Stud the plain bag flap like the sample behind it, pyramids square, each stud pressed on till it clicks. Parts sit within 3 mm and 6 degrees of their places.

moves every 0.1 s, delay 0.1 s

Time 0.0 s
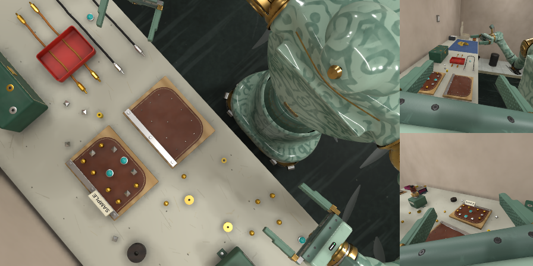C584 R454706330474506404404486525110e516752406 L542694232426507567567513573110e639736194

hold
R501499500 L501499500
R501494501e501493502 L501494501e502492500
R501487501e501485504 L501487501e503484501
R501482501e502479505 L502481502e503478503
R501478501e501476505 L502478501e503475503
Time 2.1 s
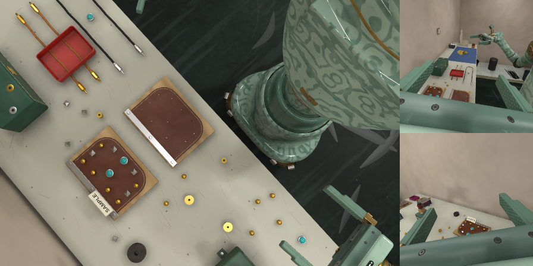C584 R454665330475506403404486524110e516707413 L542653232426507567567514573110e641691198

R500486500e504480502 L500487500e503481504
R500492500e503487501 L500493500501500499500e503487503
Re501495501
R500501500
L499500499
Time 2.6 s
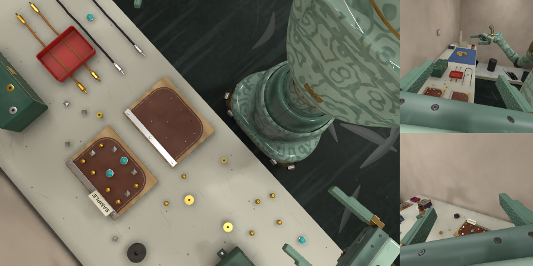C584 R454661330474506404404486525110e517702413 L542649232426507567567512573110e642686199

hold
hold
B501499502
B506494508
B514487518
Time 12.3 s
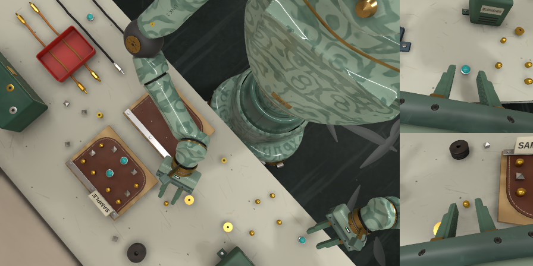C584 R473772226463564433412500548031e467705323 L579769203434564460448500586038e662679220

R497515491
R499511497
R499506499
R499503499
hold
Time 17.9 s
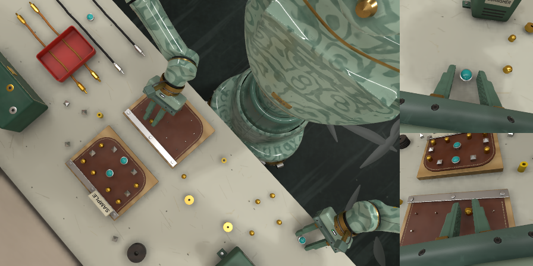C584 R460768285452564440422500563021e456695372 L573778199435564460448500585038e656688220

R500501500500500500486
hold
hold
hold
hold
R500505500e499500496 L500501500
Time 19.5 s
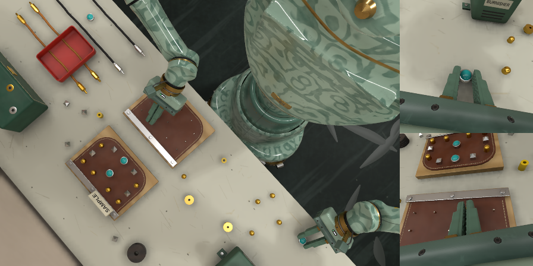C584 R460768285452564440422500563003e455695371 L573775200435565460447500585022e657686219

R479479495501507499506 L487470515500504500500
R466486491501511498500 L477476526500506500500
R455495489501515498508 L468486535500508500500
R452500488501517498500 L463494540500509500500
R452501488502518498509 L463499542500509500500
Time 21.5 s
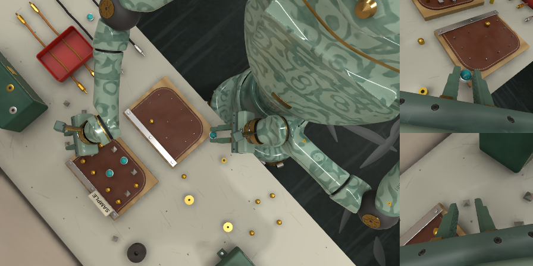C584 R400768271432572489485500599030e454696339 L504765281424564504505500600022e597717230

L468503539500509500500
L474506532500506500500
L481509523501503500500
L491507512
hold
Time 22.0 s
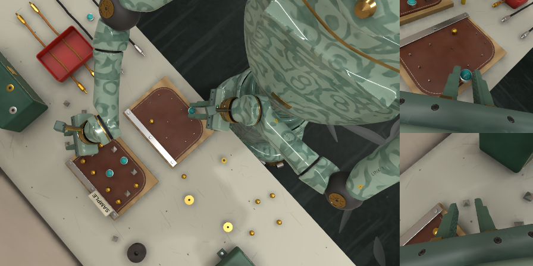C584 R400768271432572489485500599030e454696339 L491767296424564511514500599022e583717239

L501501500
hold
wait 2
L501501500
L501502500
hold
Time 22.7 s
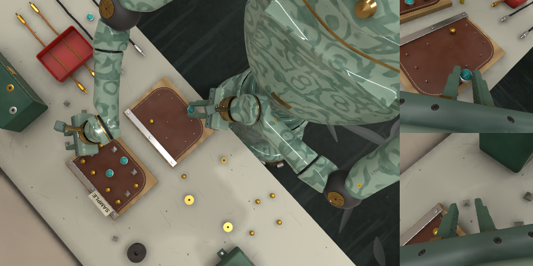C584 R400768271432572489485500599030e454696339 L491767296424564511514500599022e583717239

hold
hold
L492503502
L485505503
L482506503
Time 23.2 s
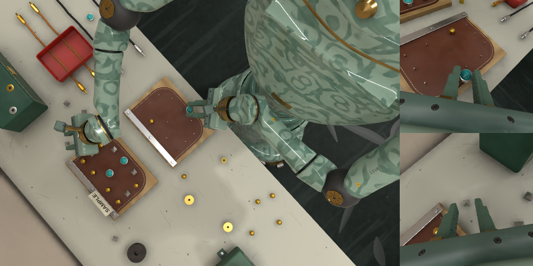C584 R400768271432572489485500599030e454696339 L489768296424564511514500599022e582717240

R499503500 L485506503
R494510497500502500500 L491506502
R489517495500503500500 L496505501
R490518496 L499505501
R493515499500501501500 L500505501
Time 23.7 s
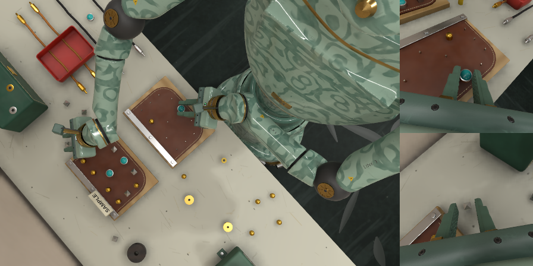C584 R397774269431572491487500599030e457698333 L484771297424564511514500599022e577717244

R496510500 L500505501
R498506500 L500506500
R499504500
L500505501
hold
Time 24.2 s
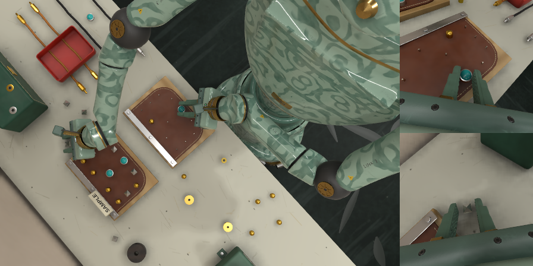C584 R395777269431572491488500599030e459699330 L484773297424564511514500599022e577717244

R500500500500500500470
hold
hold
hold
hold
R500494500
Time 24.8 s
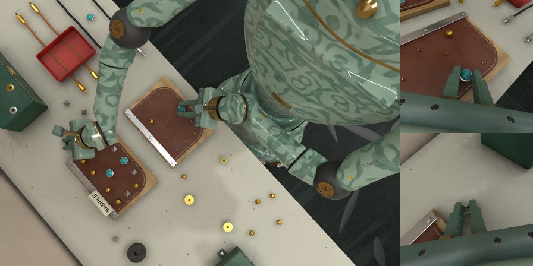C584 R395777269431572491488500599013e459699330 L484773297424564511514500599022e577717245

R500489501
R499491501
hold
hold
hold
hold
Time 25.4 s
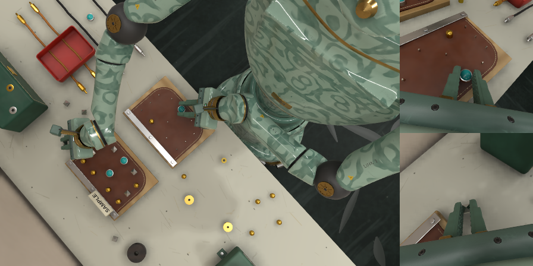C584 R395774269431572491488500599013e457698332 L484773297424564511514500599022e577717245

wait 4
L500502501500501499510
L500502501500501499507
L499502500500500500500
R500501500 L500501500
L501496500
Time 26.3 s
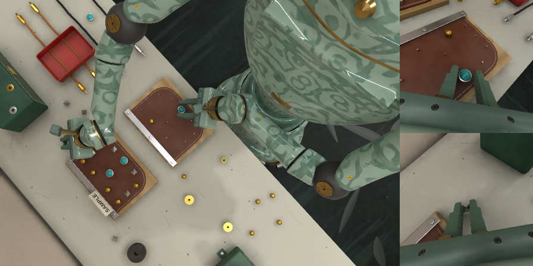C584 R395774269431572492488500599013e458698332 L484773297424564511515500599029e577717245

L501489500
L501488499
L501492500
L500496500
hold
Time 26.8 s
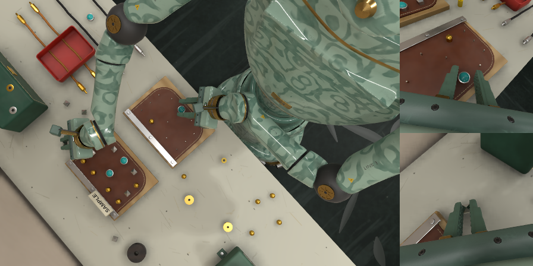C584 R395774269431572491488500599013e458698332 L484769297424564511515500599029e577716243

hold
L501501501500500500480
hold
hold
L500501500
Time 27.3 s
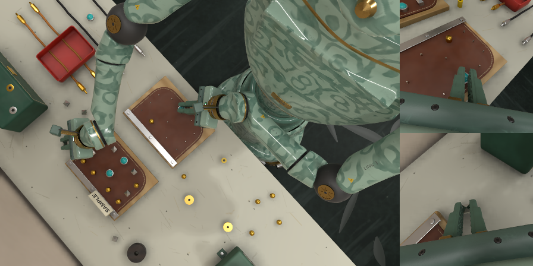C584 R395774269431572491488500599013e458698332 L484769297424564511515500599007e577716243

hold
L500505500
L500509500
L501511500
R502499501 L501512500
R507488504500498499500 L501514499
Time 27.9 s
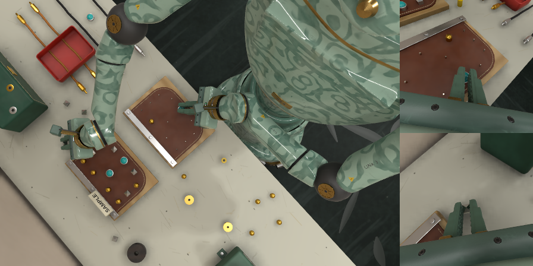C584 R396773269431572491488500599013e457698332 L484770297423563511515500599007e577717244

R515477509500495499500 L501514499
R527479516500492500500 L500509499
R538488522500490500500 L500503500
R544495524500488500500e492492543 L500496500
R547499524501487499500 L502489499
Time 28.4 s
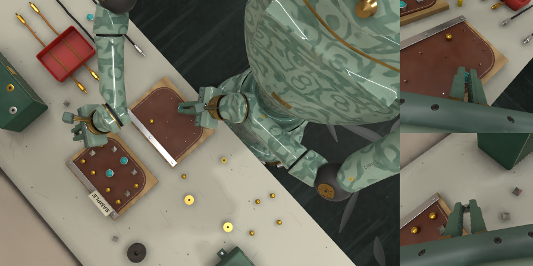C584 R411765277433572481473500596013e451694353 L484770298424564511515500599007e577717243

R548501525501487499500 L509481492
R548500525500488500500 L518479485500499500500
R548501525500488500500 L528486475500498500500
R548501525500488500500 L535495468500498500505
R548501525500487499500 L539500465500497500500
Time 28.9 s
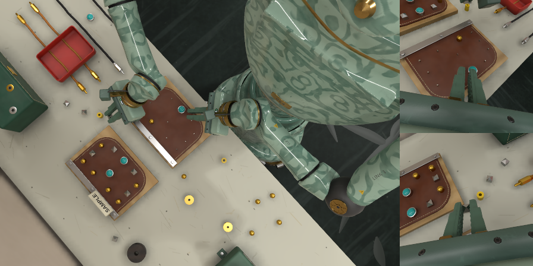C584 R433765289438572468454500589013e452691367 L493762290424564510513500599007e583715235

R547501524500487499500 L540501465500497500510
R546502524500488500500 L541501465500497500500
R543503522500489500500 L540501465500497500505
R536507518500491500500 L540502465
R526510514500494500500 L540501465500498500504
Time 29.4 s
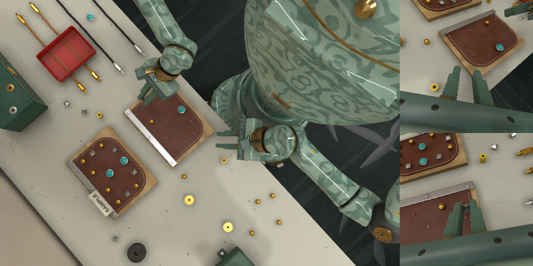C584 R459766302447572455435500576013e455690380 L516762269424565506508500600022e610709219

R514507508 L540501465499497500500
R505503503 L540501465499497500504
L540502465500497500500
L540502465500497500500
L540501465500497500500
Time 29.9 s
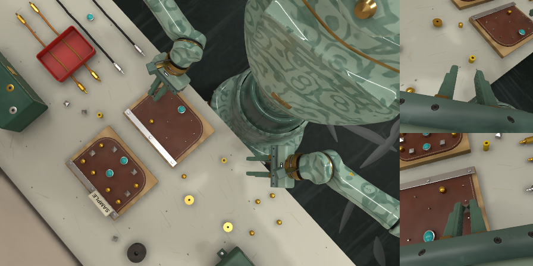C584 R462768304448572454433500574013e456691381 L537762251424565502503500600030e634697213

R500501500 L540502465
L538508467500498500500
L535514470500497500500
L527517476
L520517482
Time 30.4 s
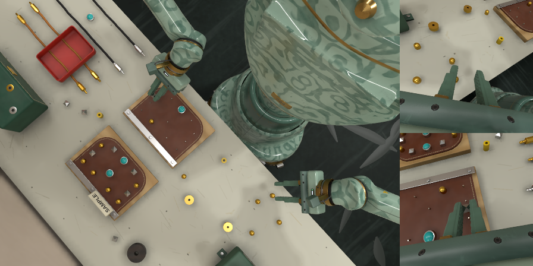C584 R462768304448572454433500574013e456691381 L556766234424565499499500600030e651687215

L511512490
hold
hold
hold
hold
R493505493
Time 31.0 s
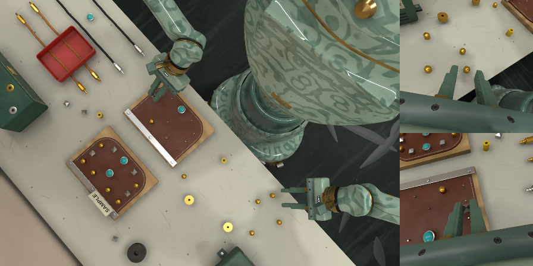C584 R462768304448572454433500574013e456691381 L558769232424565499498500600030e653687217

R488509487e496501489 L498502501
R490509489 L490510502500499501500
R496507495 L483519503
R500506500 L484520503
R501505500 L491516502
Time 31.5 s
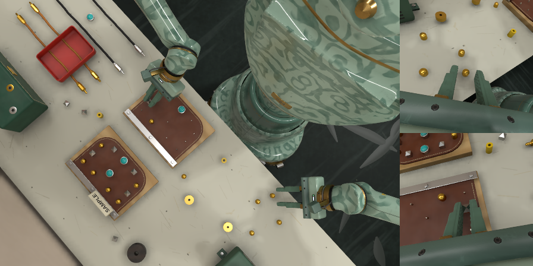C584 R459771300448572454433500575013e456692377 L553774233423564498498500600030e648694217

R501505500 L496511500
R500505500 L497506500
L499503500
hold
hold
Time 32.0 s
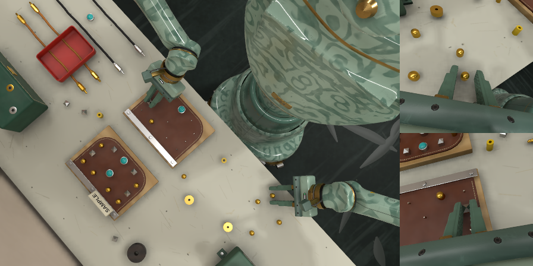C584 R459773300448572454433500574013e456693377 L551778233423564498498500600030e647696218

L500501500500500500470
hold
hold
hold
L500500500
L500495500
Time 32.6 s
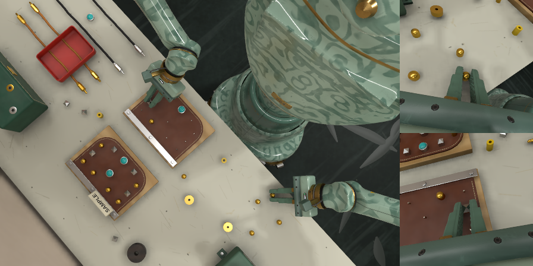C584 R459773300448572454433500574013e456693377 L552778233423564498498500600014e647696218

L500489500
L500491500
hold
hold
hold
R500507501
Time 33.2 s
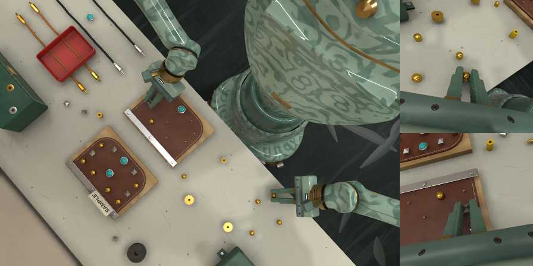C584 R459773300448572454433500574013e456693377 L552775233423564498498500600014e647694217

R500510501
R500507501
R500502501501500498510
R500501501501500498508
L500500500
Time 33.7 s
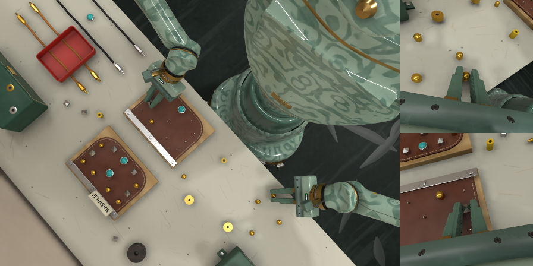C584 R459773300448572454433500574021e456693377 L551775233423564498498500600014e647694217

hold
R500499500
R499493498
R498488497
R498489498
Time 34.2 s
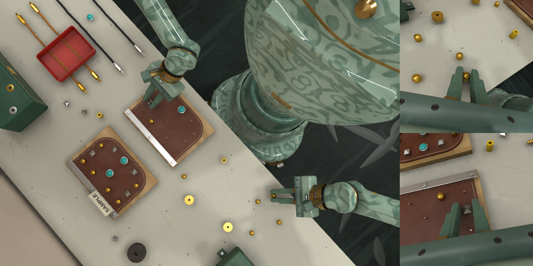C584 R458770299449572454433500574021e455692377 L551775233423564498498500600014e647694217

R499494500
hold
hold
R500501500500500500487
hold
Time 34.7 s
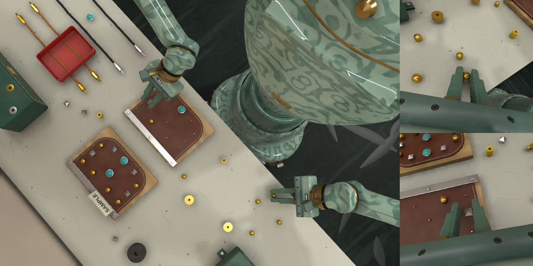C584 R458769299449572454433500574013e455691378 L552775233423564498498500600014e647694217

hold
hold
L499498501
R501505500 L492486506
R501510500 L484474513
R500514501 L473477524
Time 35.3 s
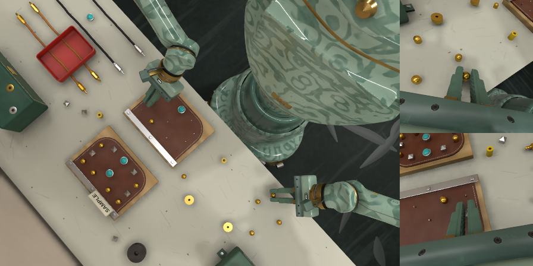C584 R458770299449572454433500574007e455692377 L549771234423564498497500600014e645692215

R500514501 L464487532
R501516501 L458495536
L456499537501500499500
R501511501 L456501536
R501505501502500497512 L456501536
